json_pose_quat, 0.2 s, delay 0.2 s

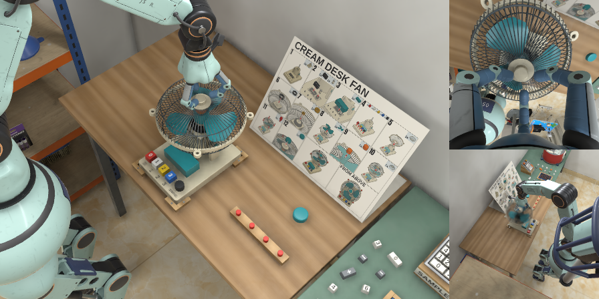R 432 -155 246, 2 0 -100, -23 -97 -1, 37, tips 0 -28 133, 23 13 133, -23 13 133. Base. Camera -75 -794 1168, 39 43 -81, 74 -67 0
{"arm": {"position": [0.432, -0.155, 0.246], "rotation": [0.002, -0.993, 0.114, -0.012], "gripper": 0.037, "thumb": [0.000, -0.028, 0.133], "index": [0.023, 0.013, 0.133], "middle": [-0.023, 0.013, 0.133]}, "base": [0.000, 0.000, 0.000]}

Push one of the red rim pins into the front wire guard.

{"arm": {"position": [0.407, -0.235, 0.244], "rotation": [0.013, -0.998, 0.054, 0.010], "gripper": 0.041, "index": [0.025, 0.015, 0.133], "middle": [-0.025, 0.014, 0.133]}}
